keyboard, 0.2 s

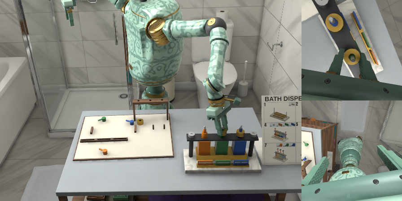R -464 593 1814, 0 100 0, -36 0 93, 110. L 273 869 1148, 21 96 -18, -66 0 -75, 33. Base. Camera 1032, -2 53 85, 100 3 0

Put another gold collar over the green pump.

L> x6
